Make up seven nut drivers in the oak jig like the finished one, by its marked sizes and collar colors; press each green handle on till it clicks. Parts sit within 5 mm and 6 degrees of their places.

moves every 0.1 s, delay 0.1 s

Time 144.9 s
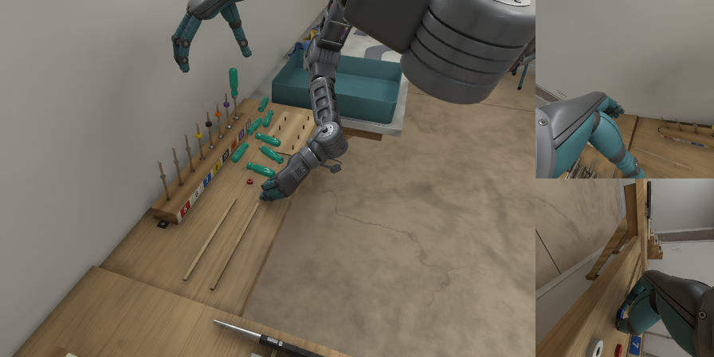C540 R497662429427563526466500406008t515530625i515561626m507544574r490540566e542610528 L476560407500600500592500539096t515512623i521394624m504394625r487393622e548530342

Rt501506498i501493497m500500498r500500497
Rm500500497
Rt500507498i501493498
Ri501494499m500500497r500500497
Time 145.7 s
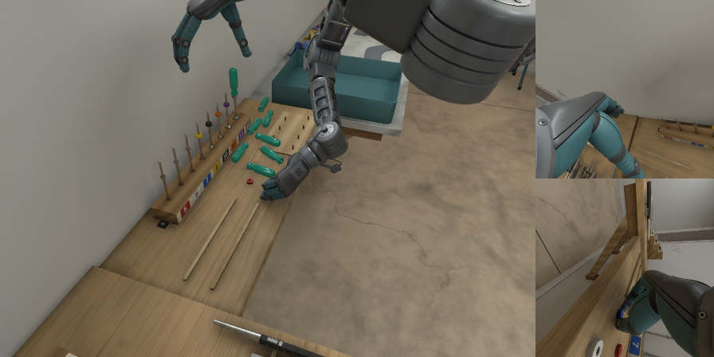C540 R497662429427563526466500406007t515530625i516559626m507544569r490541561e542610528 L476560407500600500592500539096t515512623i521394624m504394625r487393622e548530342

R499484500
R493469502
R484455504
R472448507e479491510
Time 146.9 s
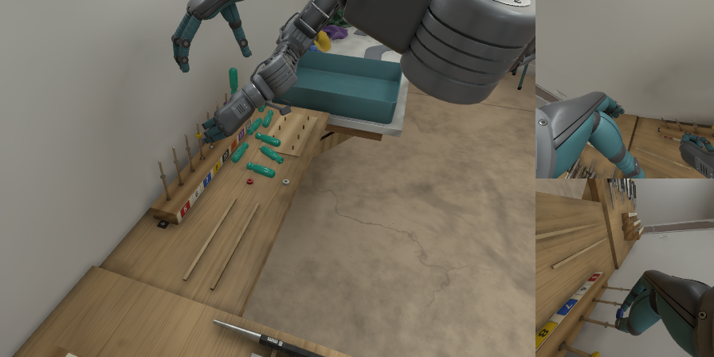C540 R460622439427563527465500406007t515530625i516560626m507544568r490541561e522598537 L476560407500600500592500539096t515512623i521394624m504394625r487393622e548530342

R465495511
R480500507
R492502503
hold
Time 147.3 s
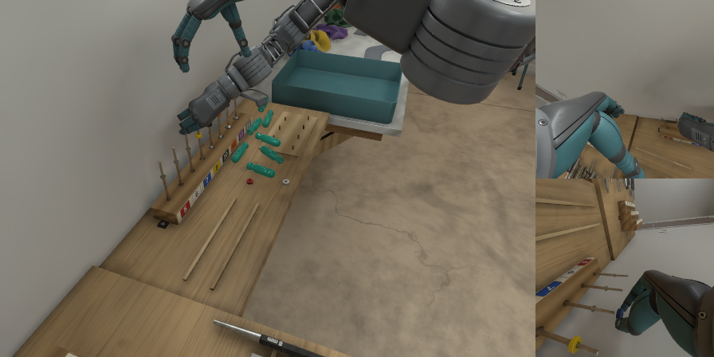C540 R447619443427563528465500406007t515530625i516560626m507544569r490541561e517594539 L476560407500600500592500539096t515512623i521394624m504394625r487393622e548530342

hold
hold
R500503499
R500505499
R501507499
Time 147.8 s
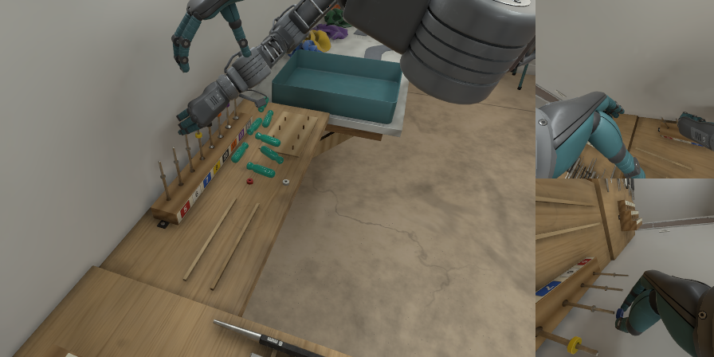C540 R447621443427563527465500406007t515530625i516560626m507544569r490541561e517594539 L476560407500600500592500539096t515512623i521394624m504394625r487393622e548530342

R501506500
R500506500
R500506500
R500508500
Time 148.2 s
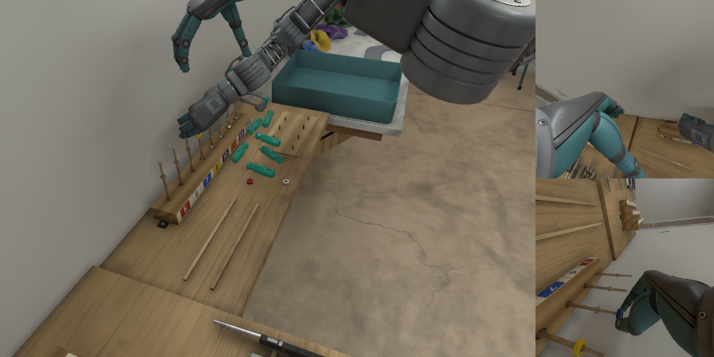C540 R447623443427563527465500406007t515530625i516560626m507544569r490541561e518594539 L476560407500600500592500539096t515512623i521394624m504394625r487393622e548530342

R501510500
R500512500501500501500
R500514500
R500516500
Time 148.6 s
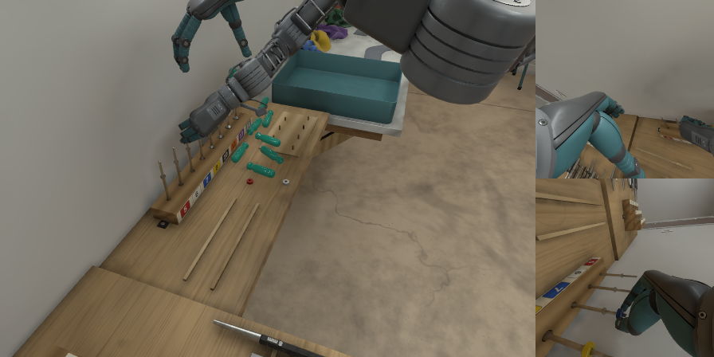C540 R447627443427562528465500406007t515530625i516560626m507544569r490541561e519596538 L476560407500600500592500539096t515512623i521394624m504394625r487393622e548530342

R500516501
R500512500
R500508500
hold
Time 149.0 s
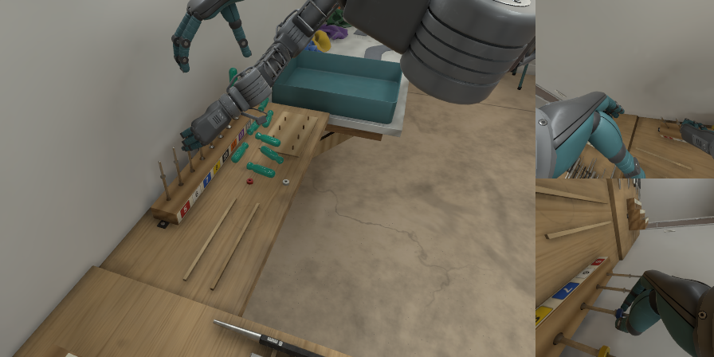C540 R447632443426562528465500406007t515530625i516560626m507544569r490541561e520597538 L476560407500600500592500539096t515512623i521394624m504394625r487393622e548530342

hold
R500500500
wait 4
R499500500
hold
hold
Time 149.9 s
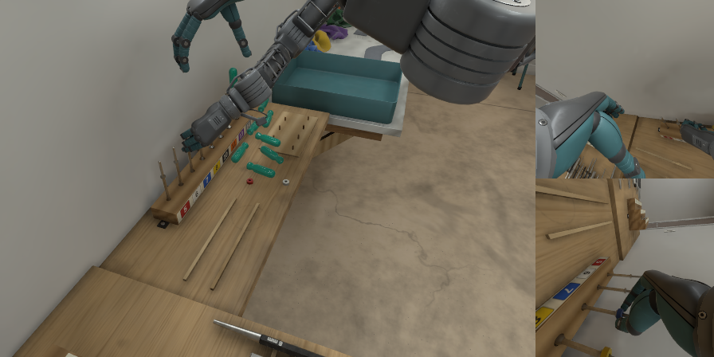C540 R447633443426562528465500406007t515530625i516560626m507544568r490541561e520597538 L476560407500600500592500539096t515512623i521394624m504394625r487393622e548530342

hold
Rt501505499i501495499
Rt500502500i500498500
Rt500499500i500501500
Rt500497500i500503500
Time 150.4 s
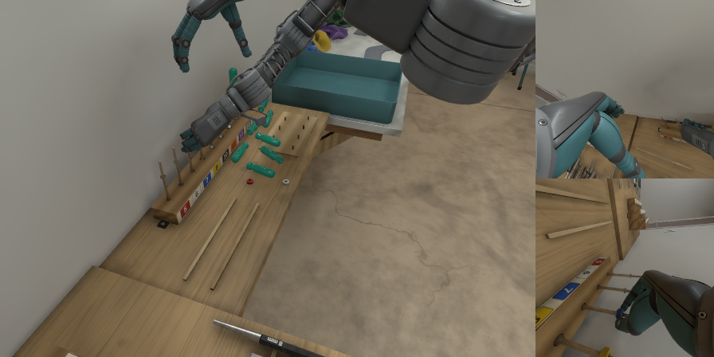C540 R447633443426562528465500406008t515529625i516560627m507544568r490541561e520597538 L476560407500600500592500539096t515512623i521394624m504394625r487393622e548530342

Rt500495499i499505499
Rt500484499i499518499m500500502r500500502
Rt500489499i499515499m500499503r500499504
Rt500493500i500510500m500499504r500499504
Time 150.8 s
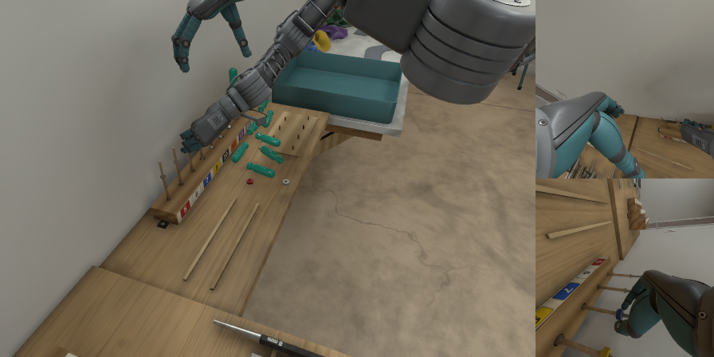C540 R447633443426562528465500406023t515520624i515571626m507544569r490541562e520597538 L476560407500600500592500539096t515512623i521394624m504394625r487393622e548530342

Ri500502500m499500504
Rt500501500r500500502
hold
hold
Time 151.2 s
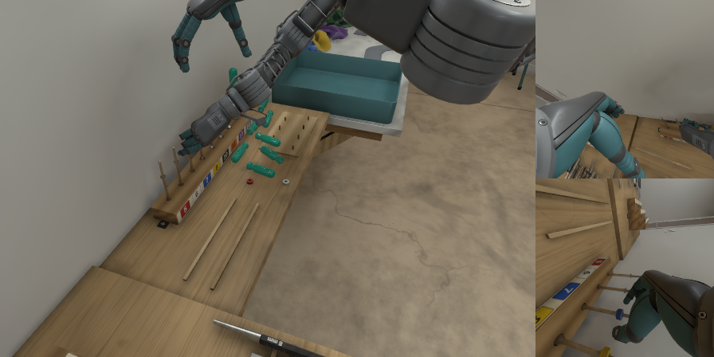C540 R447633443426562528465500406028t515517624i515577626m506544574r490540566e520597538 L476560407500600500592500539096t515512623i521394624m504394625r487393622e548530342

R502499500
R510497498e500500502
R522495495e504502502
R540496493e512506502
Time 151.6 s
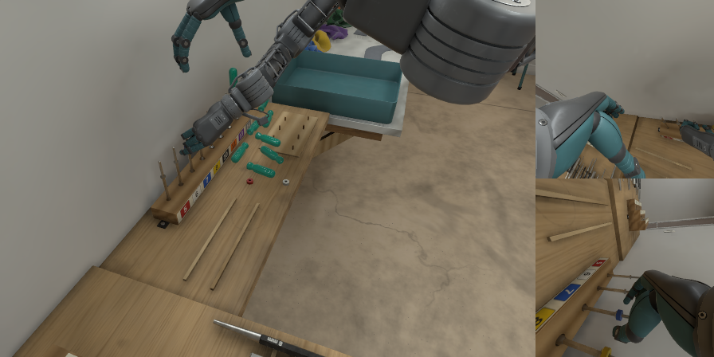C540 R451632442426562528465500406028t515517624i515577626m506544574r490540566e521597538 L476560407500600500592500539096t515512623i521394624m504394625r487393622e548530342

R555499493e520510503
R563505496500500499500
R563510498
R562515500
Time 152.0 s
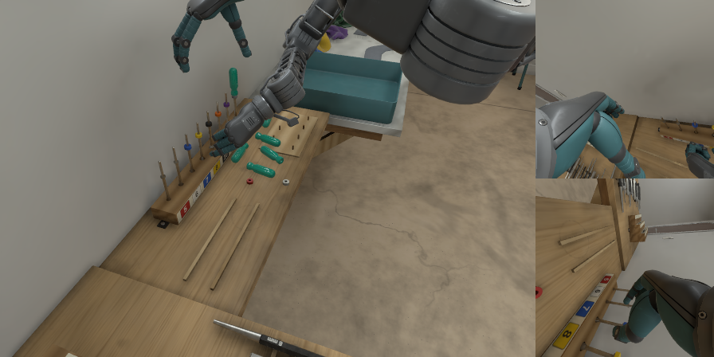C540 R474633440427562528465500406028t515517624i515577626m506544574r490540566e530601539 L476560407500600500592500539096t515512623i521394624m504394625r487393622e548530342

R561518500
R560522502500499499500
R558525503e527507505
R554528503e525506503
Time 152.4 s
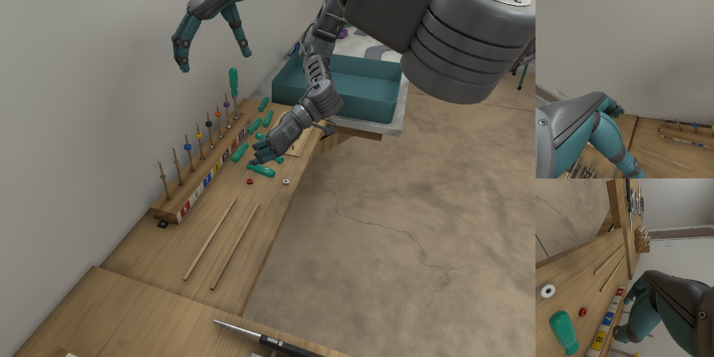C540 R498642441427563527466500406028t515517624i515577626m506544574r490540566e542605541 L476560407500600500592500539096t515512623i521394624m504394625r487393622e548530342

R548530502e524505501
R534527502e519504500
R519522502500500499500
R506513501
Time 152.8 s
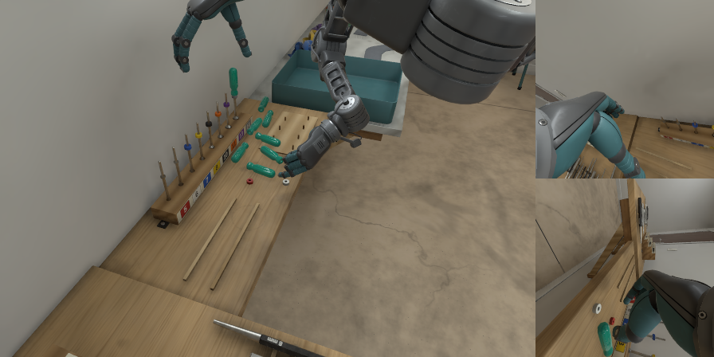C540 R512651441427563527466500406028t515517624i515577626m506544574r490540566e549607541 L476560407500600500592500539096t515512623i521394624m504394625r487393622e548530342

hold
hold
hold
R499507500t500505500i500494500
R499515500
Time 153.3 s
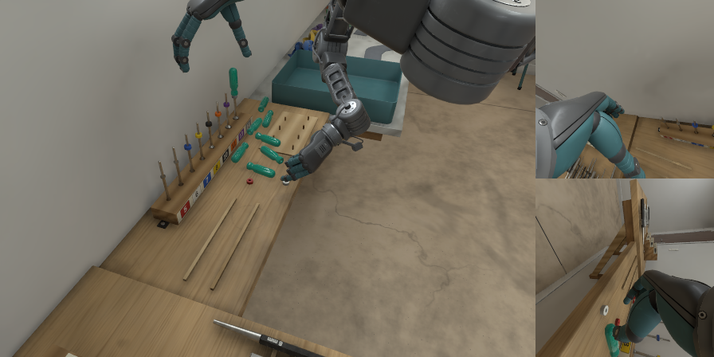C540 R513654442427563526466500406028t515517624i515577626m506544574r490540566e550607541 L476560407500600500592500539096t515512623i521394624m504394625r487393622e548530342

R499520500i500494500
R500518500t500504500i500494499
R500514500i500494499
R500509499t500503500i500494500
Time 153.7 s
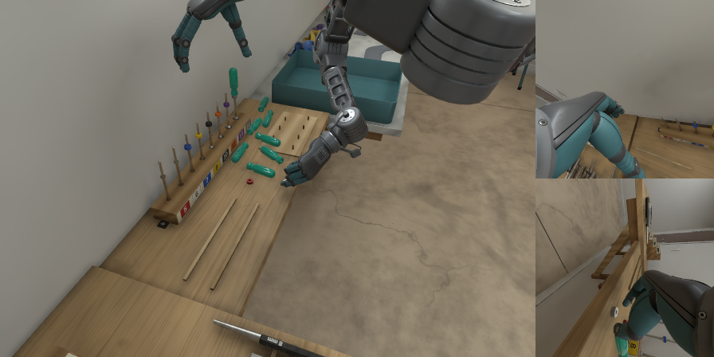C540 R513661442427563526466500406019t515523624i515569625m506544574r490540566e551608540 L476560407500600500592500539096t515512623i521394624m504394625r487393622e548530342

R500505500t500503500
Rt500504500i500496500
Rt500504500i500495500
R500500500t500504500i500494500
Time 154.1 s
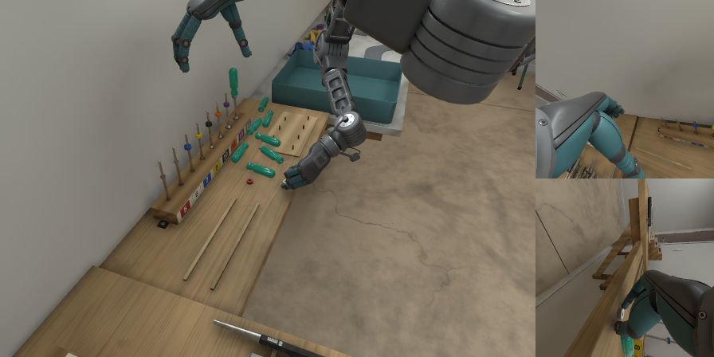C540 R513662441427563526466500406013t515526624i515565626m506544574r490540566e551608540 L476560407500600500592500539096t515512623i521394624m504394625r487393622e548530342

Rt500504500
Rt500504500i501493500
Rt500501500
Rt501503499i501494498r500500499
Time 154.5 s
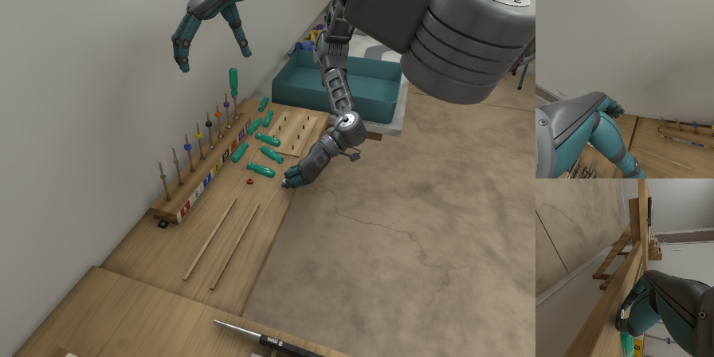C540 R513662441427563526466500406008t515529625i515561627m506544574r490540566e551608540 L476560407500600500592500539096t515512623i521394624m504394625r487393622e548530342

Rt501505498i501493497m500500497r500500497
Rt501508499
Ri501494499r500500497
Rt500507499m500500497r500500497
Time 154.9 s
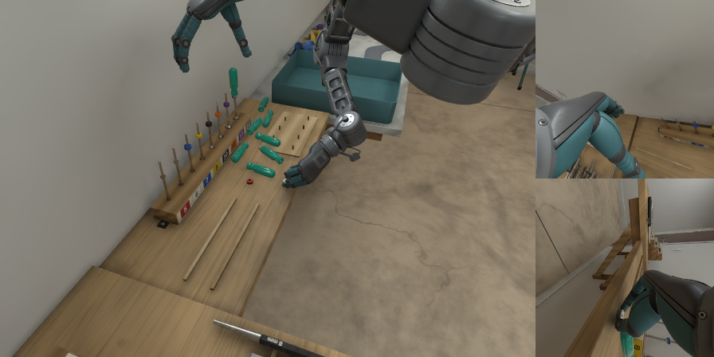C540 R512662441427563526466500406007t515529624i516559626m506544572r490540563e551608540 L476560407500600500592500539096t515512623i521394624m504394625r487393622e548530342

Rm500500497r500501498
R499494500
R498484500
R490469498
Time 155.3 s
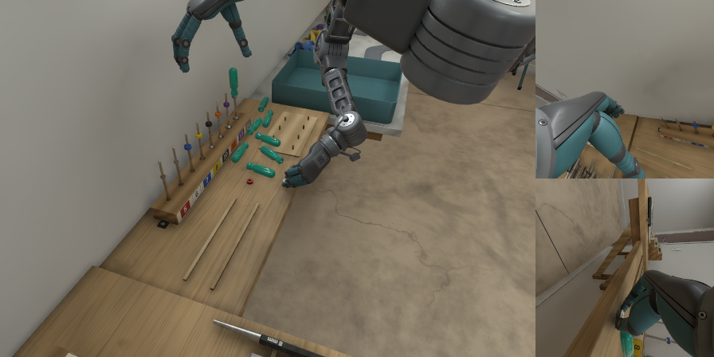C540 R512661441427563526466500406007t515530625i516559626m506544569r490541561e551608540 L476560407500600500592500539096t515512623i521394624m504394625r487393622e548530342

R478457495e484496501
R464451491500500501500e476496497
R453453489
R448459488
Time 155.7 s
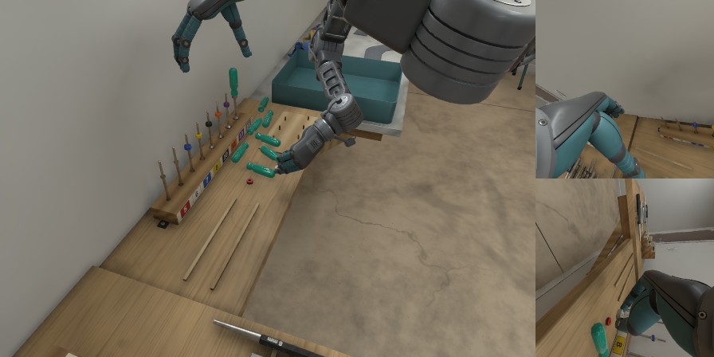C540 R502644439427563526466500406007t515530625i516559626m506544569r490541561e543606539 L476560407500600500592500539096t515512623i521394624m504394625r487393622e548530342

R445463488
R443467487
R441471487
R439474488e466491482
